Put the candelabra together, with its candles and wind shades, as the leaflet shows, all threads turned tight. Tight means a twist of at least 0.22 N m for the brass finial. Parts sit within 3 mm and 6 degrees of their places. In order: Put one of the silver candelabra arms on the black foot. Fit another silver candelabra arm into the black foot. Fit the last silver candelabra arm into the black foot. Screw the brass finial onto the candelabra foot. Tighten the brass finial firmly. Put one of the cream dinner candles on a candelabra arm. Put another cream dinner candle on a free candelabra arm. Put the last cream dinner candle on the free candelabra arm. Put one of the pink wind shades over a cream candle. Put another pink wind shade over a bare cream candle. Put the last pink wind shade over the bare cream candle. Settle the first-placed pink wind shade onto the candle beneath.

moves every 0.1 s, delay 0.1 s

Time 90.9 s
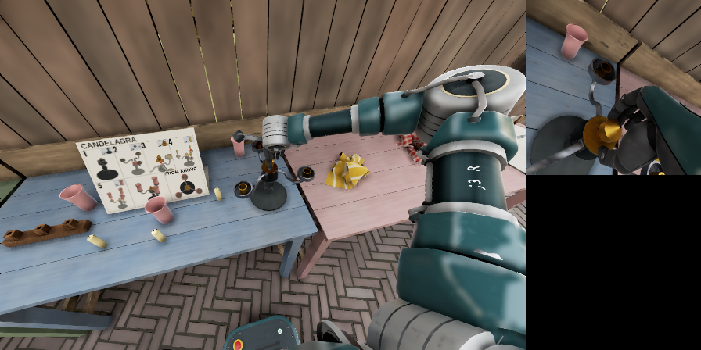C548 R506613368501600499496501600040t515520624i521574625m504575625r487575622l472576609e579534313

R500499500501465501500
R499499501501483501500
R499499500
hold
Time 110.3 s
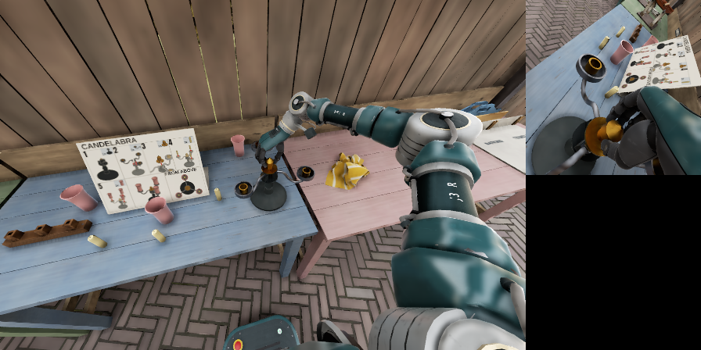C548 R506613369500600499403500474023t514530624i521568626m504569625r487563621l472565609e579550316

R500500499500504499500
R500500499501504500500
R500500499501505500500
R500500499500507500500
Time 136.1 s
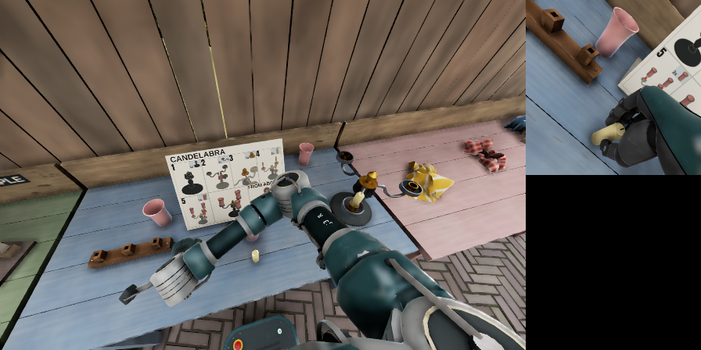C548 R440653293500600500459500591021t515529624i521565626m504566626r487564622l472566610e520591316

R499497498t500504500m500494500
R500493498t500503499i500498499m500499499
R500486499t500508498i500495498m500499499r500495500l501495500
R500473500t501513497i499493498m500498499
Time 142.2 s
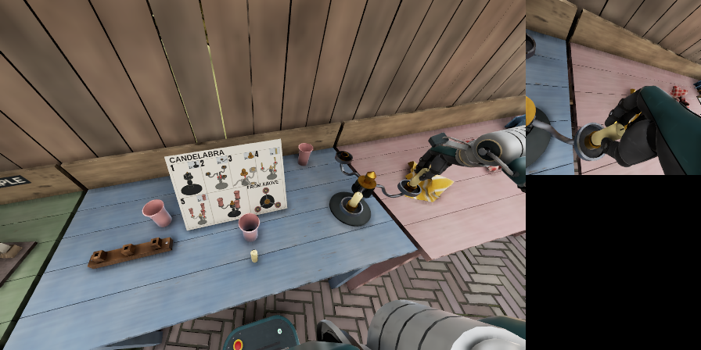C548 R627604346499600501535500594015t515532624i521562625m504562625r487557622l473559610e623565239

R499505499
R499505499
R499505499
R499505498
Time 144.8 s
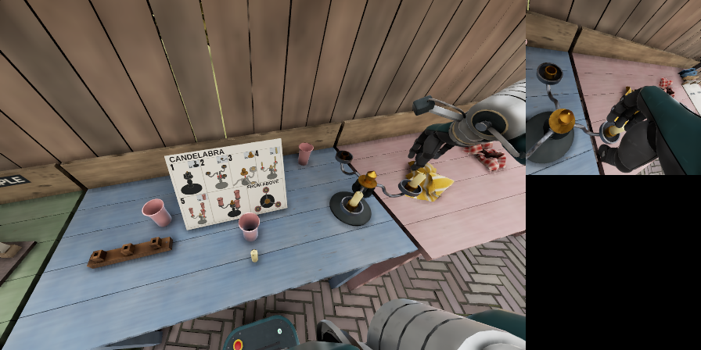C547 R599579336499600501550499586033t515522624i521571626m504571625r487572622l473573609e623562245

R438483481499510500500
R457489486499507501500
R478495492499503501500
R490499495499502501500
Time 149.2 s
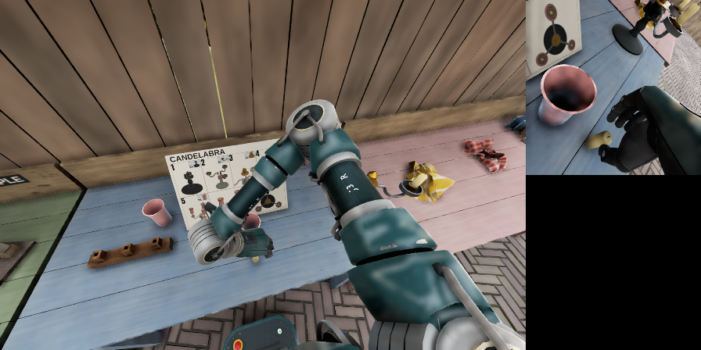C548 R493642300500600500591500541033t515522624i521571626m504571625r487572622l473574609e527552325

R501505496
R502512495
R502521496500500499500
R501524497e505532500
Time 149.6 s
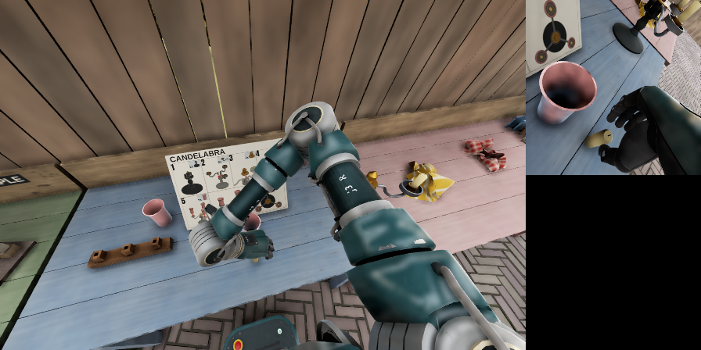C548 R493645300500600500591500541033t515522624i521571626m504571625r487572622l473574609e526553325

R500519498
R500512499
hold
hold
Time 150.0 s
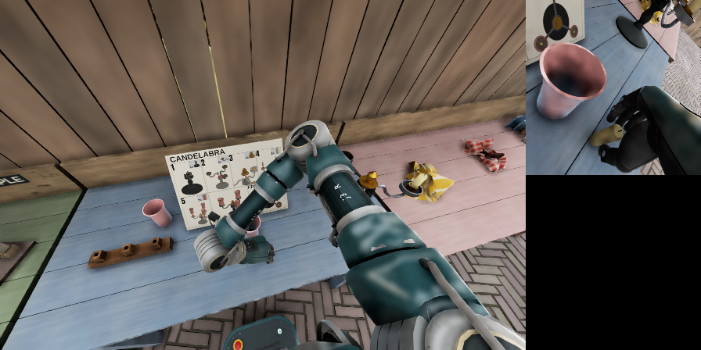C548 R494653299500600500591500541033t515522624i521571626m504571625r487572622l473574609e527563325

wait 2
R500500499
hold
R501501498
hold
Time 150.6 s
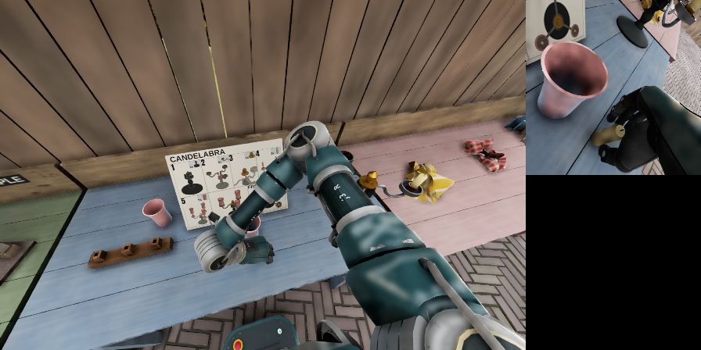C548 R494653299500600500591500541033t515522624i521571626m504571625r487572622l473574609e527563325

hold
hold
R499499499t500505500i500494499m500496500r500495500l499495500
R499498499t500511500m500490500r500489500l499489500
Rt500507500i500495500r500495500l500495500
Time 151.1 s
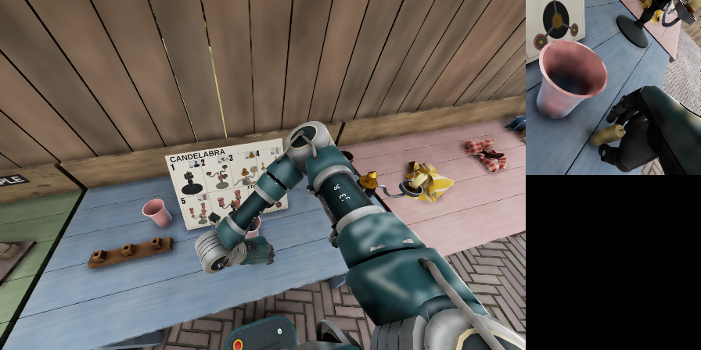C548 R494653299500600500591500541028t515525624i521568625m504569625r487569622l472571609e527563325

R500498499t500504500i500497500m500496500r500494500l501495500
R500498499t500503500i500496500m500498500
R499497499t500501500i500498500m500501500l500497500
R499493499t501504499m500499500r500497500l500496500
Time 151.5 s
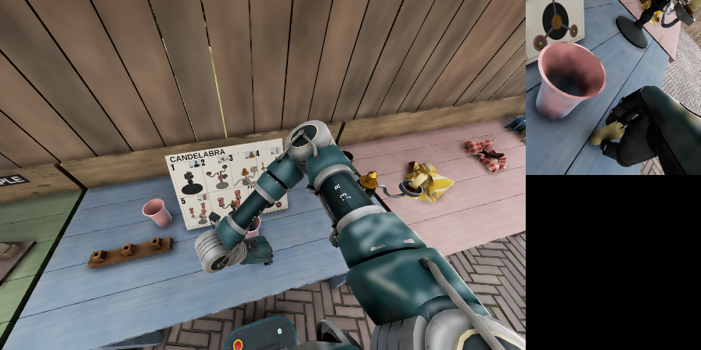C548 R494653299500600500591500541017t515531625i521564625m504562625r487561622l473564609e527563325

R501486500t501510497i499496499m500498499
R506473506t502513496i499494498m501496499
R514463513i499493498
R525455523500499500500t501512497i500491498m500495499r500498500l500498500
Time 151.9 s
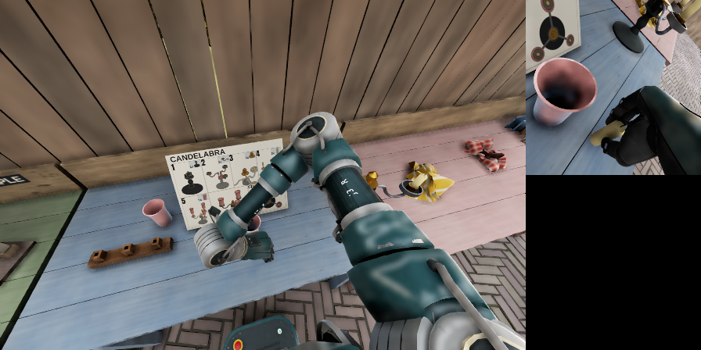C548 R496644301500600500591500541015t515533624i521564625m504562625r487559622l473560609e530558326

R534453531
R540455538500499500500i500491497
R543459540500499500500t501512496
R544462542
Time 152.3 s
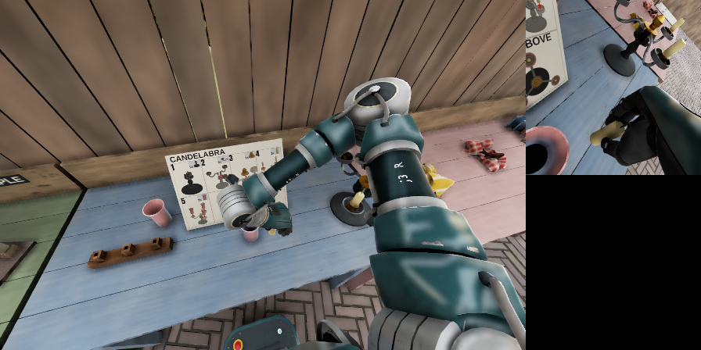C548 R513624317500600499591501542014t515533624i521563625m503561625r487557622l473559609e559538322

R545464543500499499500t501511497i499493498m501497499e563475471
R546466545500498499500t501512496
R547468545i499492498m501496498
R548470545m500496498
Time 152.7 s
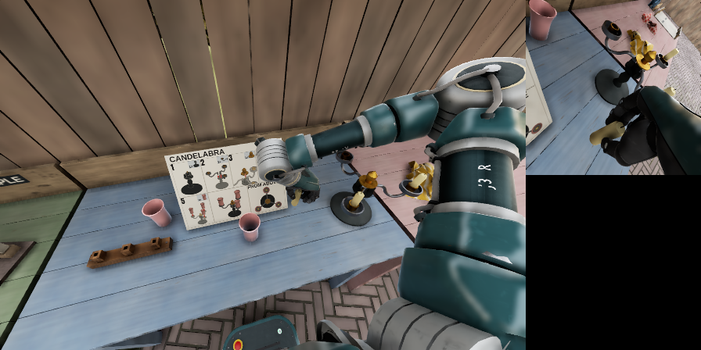C548 R529611334500600498590501544014t515533624i521564625m504561625r487557622l473559609e578531313

R549472546501499499500
R549475547501498499500e529501476
R550477548e522501480
R550479549501499499500e517506486
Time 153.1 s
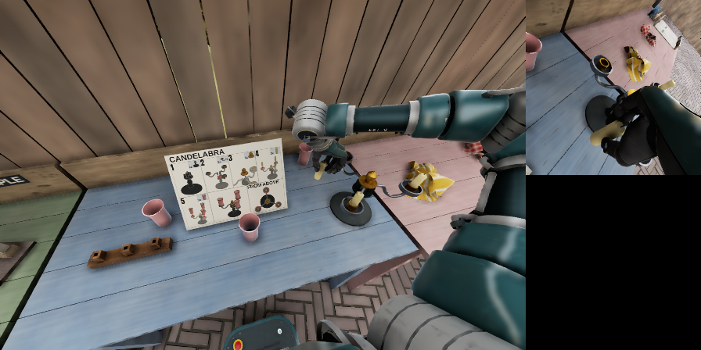C548 R550600353500600498589501545014t515533624i521564625m504561625r487557622l473559609e594531301

R551483549501499499500e513513492
R552489550501498499500e507513498
R551496549e502515503
R543507541501499499500e498515507
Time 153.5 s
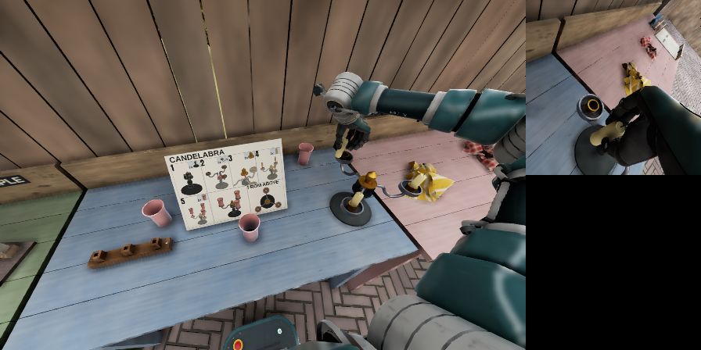C548 R571595374500600498588501547014t515533624i521564625m504561625r487557622l473559609e600535297

R532517530
R517520517
R505517507
R498510501
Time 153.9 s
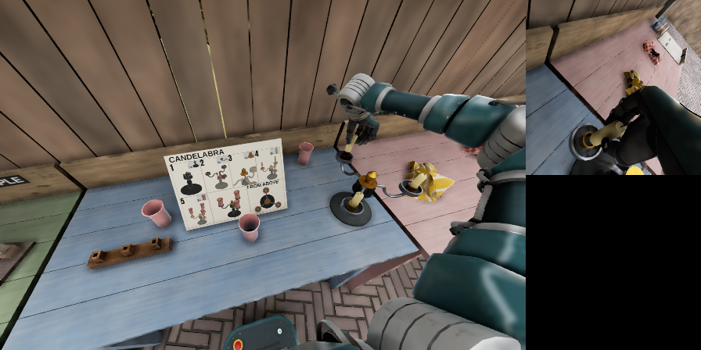C548 R583601385500600498588501547014t515533624i521564625m504561625r487557622l473559609e599539299

Rt500507498i500494498m500497499
hold
hold
hold
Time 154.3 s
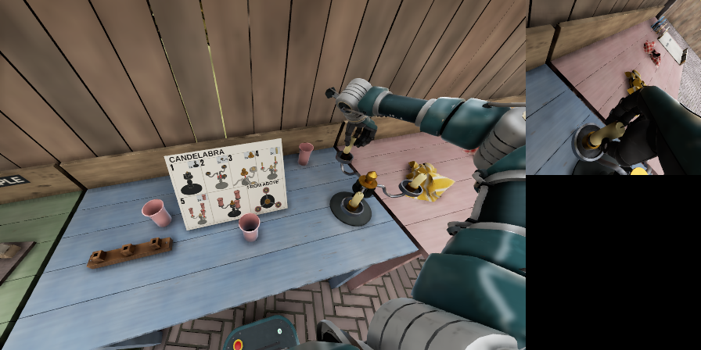C548 R583602386500600498588500547015t515532624i521563625m504561625r487557622l473559609e598540300

hold
hold
R498499498
hold
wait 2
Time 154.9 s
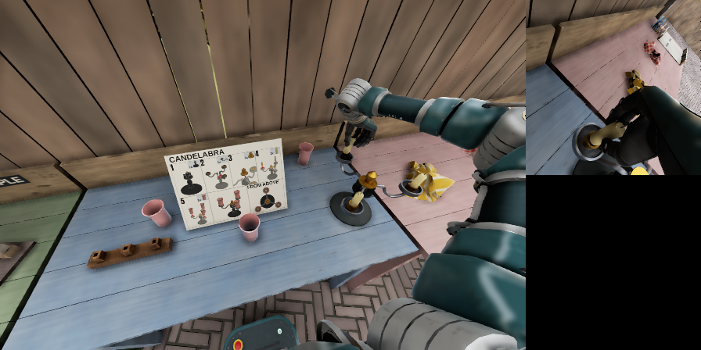C548 R582602386500600499588500547015t515532624i521563625m504561625r487557622l473559609e598540300

R498499498500500498500
R497501497501499494500
R497503497501499494500
R498505497
R499505498500501499500
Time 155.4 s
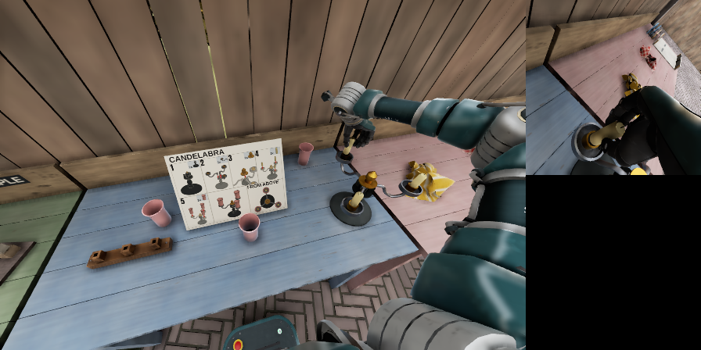C548 R582603385506600499587495548015t515532624i521563625m504561625r487557622l473559609e597540301

R500506498
R500505498
R500505498
R499505498
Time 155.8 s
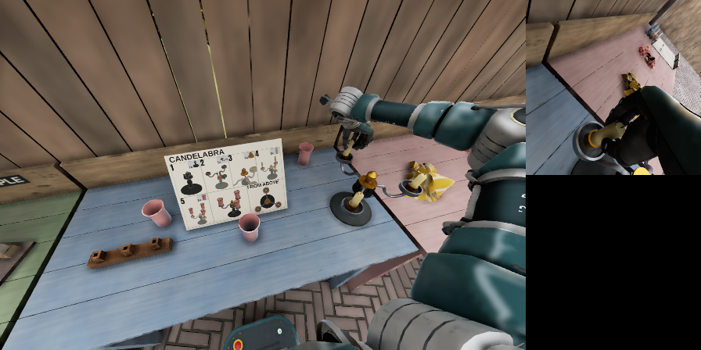C548 R582606385507600499588494547015t515532624i521563625m504561625r487557622l473559609e597541301

R499505498
R499505498
R500505498
R500503498
